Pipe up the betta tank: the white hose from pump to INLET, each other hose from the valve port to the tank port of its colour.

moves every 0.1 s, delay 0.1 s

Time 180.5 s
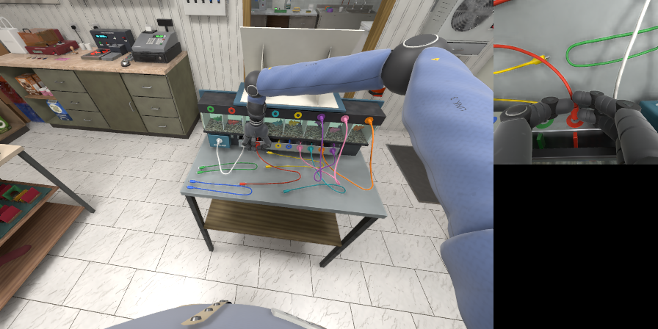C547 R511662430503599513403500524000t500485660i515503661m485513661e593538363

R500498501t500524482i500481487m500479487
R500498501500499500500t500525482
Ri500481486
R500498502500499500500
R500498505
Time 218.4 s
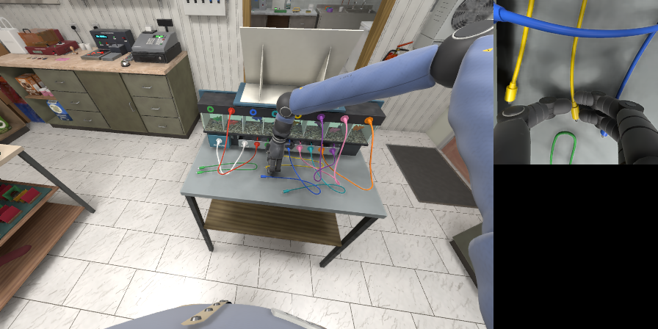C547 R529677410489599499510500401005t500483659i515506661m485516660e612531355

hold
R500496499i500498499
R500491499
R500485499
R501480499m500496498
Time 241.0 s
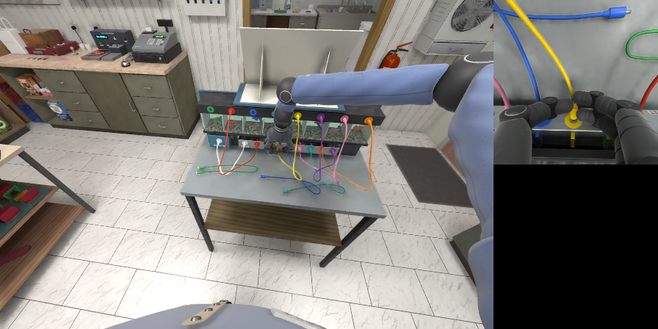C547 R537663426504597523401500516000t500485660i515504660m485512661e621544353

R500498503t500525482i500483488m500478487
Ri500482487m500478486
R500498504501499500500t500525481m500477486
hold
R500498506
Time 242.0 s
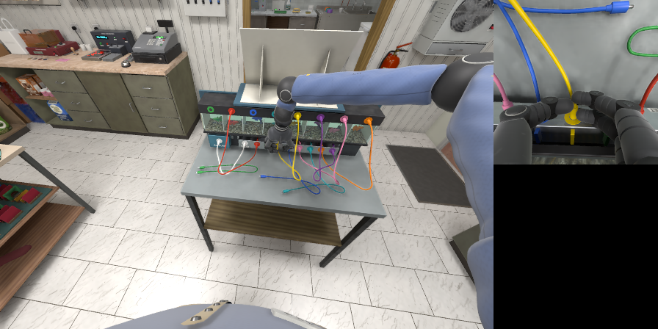C547 R538663429503597523401500515000t500485660i515503660m485512661e621544354

R500499506
R500499502
R499499501
hold
hold
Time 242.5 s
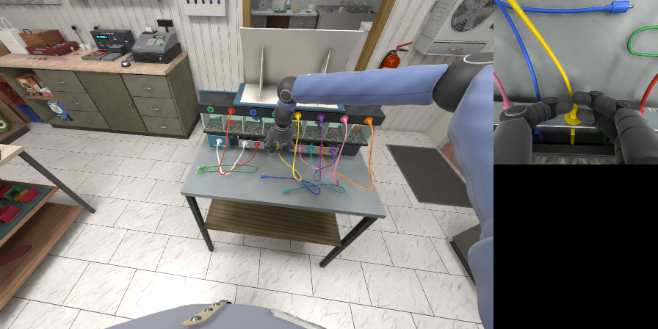C547 R538663428503597524401500515000t500485660i515503660m485511661e621544353

R499499501t500523484i500485490m500480488
R499499500t500513491i500497495m500490493
R499499499t500500497i500510499m500502497
Rt500496499i500514500m500506499
Rt500495499i500514501m500507499
R498497499t500495500i500511502
R495490496500499500500i500503501m500502500
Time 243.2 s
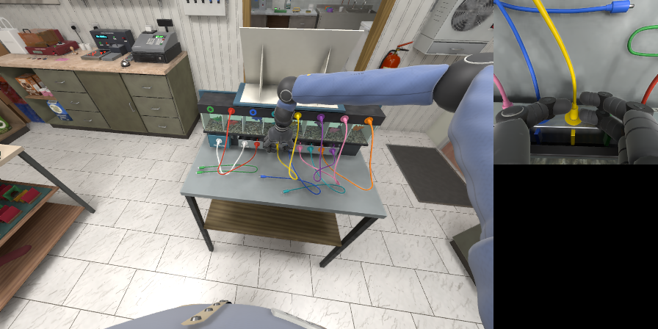C547 R538663427503597524401500515013t500481659i515517660m485517660e621544352

R491482491500496500500t500499500e498488500
R482475483499491500500t500501500i500498500e497484500
R471471476499486500500
R462470470499482499500
R455471467499479499500
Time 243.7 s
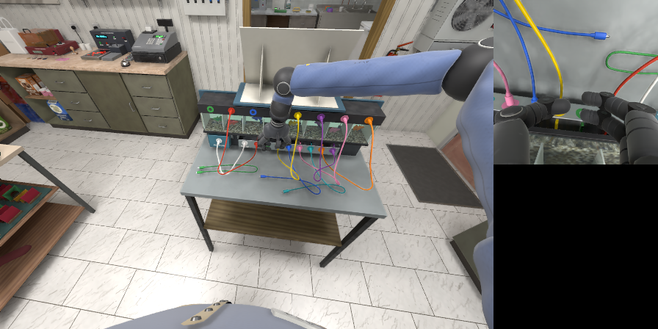C547 R528652419499597523400500499015t500480658i515518660m485518660e621537352

R452473466498477500500e484483505
R452475465498477500500e483483505
R449476466498476500500e478485507
R448479468498475499500
R445482471498475499500
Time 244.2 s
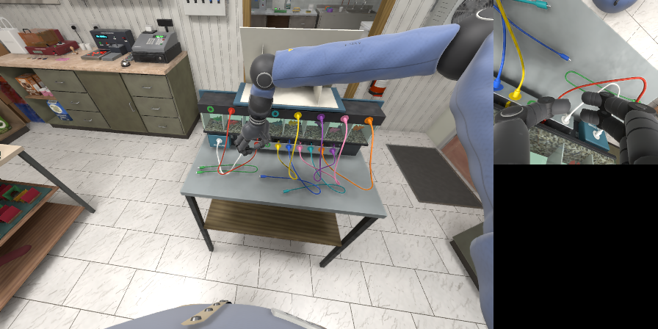C547 R502638401491598519410500456015t500481658i515518660m485518660e611526355

R442485474498475499500
R441490478498474499500e455492512
R439496483498474498500
R441505492498473498500
R445515502498471498500
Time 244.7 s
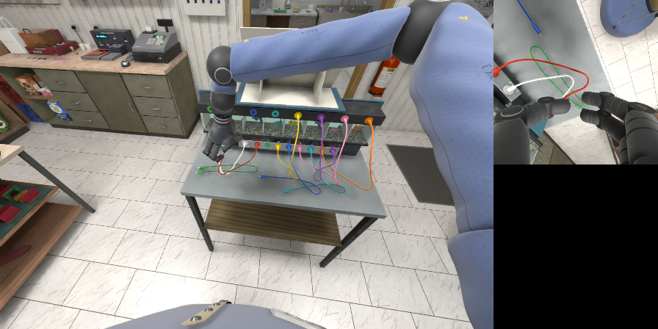C547 R467634389487599509447501415015t500481658i515518660m485518660e581521363

R454528514499471498500e451512509
R465539523499471498500
R476545530500473498500
R485548534501476499500
R492545531501480499500
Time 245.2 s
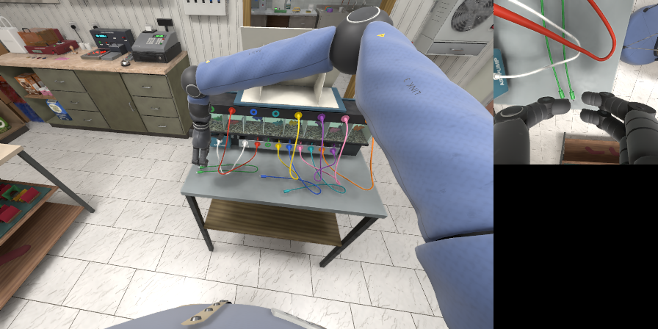C547 R450652400488599500494499400015t500481658i515518660m485518660e560528366

R496538525501485499500
R500527517502491500500
R504517509e496510501
R505507504
hold
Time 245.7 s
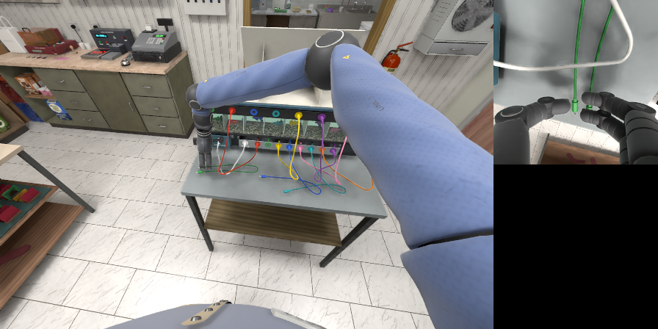C547 R449669410490599498514500401015t500481658i515518660m485518660e549538367

hold
hold
R495509498495498499500t500497500i500503500m500503500
R491518498490495498500
R490519498491496498500
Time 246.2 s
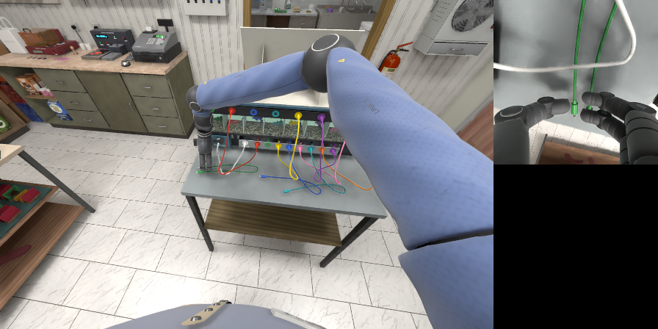C547 R448672410490599493516495401017t500479658i515519660m485519660e547539368

R493513499495498499500
R498507498
Rm500501502
Rm500502503
hold
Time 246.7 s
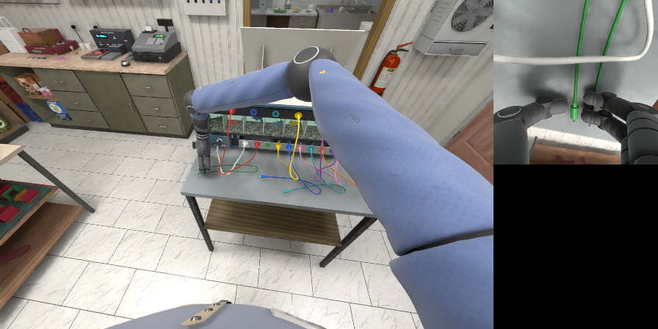C547 R446676410491599485519487403020t500478658i515521660m485519658e538545367

Rm500503503
Rm500504503
Rm500504504
Rm500505504
Rm500505504
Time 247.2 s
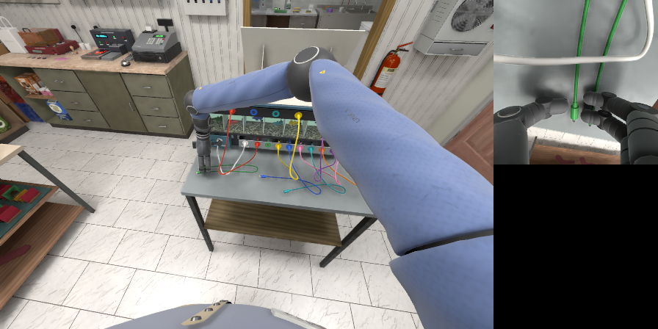C547 R446676410491599485519487403020t500477658i515521660m485519659e539545367

Rm500505504
Rt500505500i500495500m500498502
R499502498m500496501
Rt500505500i500495500m500496501
R499502498t500504500i500495500m500496501
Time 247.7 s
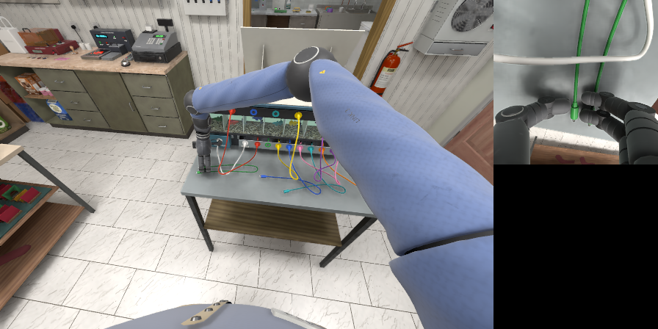C547 R446676410491599485519487403011t500482658i515516660m485515659e538545367

Ri500495500m500497501
Rt500503500i500495500m500497502
Rt500498500i500495500m500502502
Ri500495500
Rt500502499i500499499m500499500
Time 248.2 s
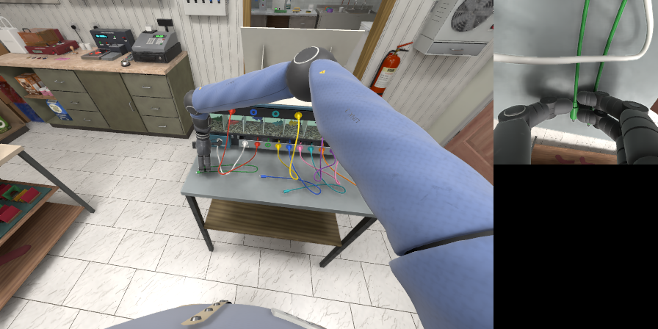C547 R446676410491599485519487403006t500483659i515510660m485513659e538545367

Rt500505498i500499498m500498500
hold
hold
Rt500505498m500497500
Ri500498499
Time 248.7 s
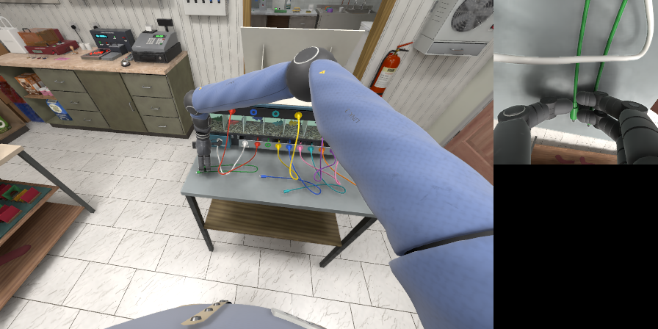C547 R446676410491599485519487403004t500484659i515509659m485513659e538545367

Rt500505497m500496499
R499499498
R500494498t500507497i500497499m500495499
R501486499503500500500
R502479499504500500500m500494498
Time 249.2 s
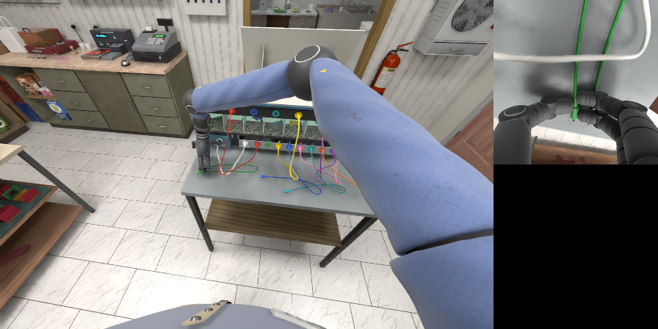C547 R446674409491599487519489402003t500485659i515509659m485513660e540543367

R503479499504500500500t500505497m500495498
R503483499504500501500t500503498i500498500m500496499
R502490499
Rm500496498
Rt500504498
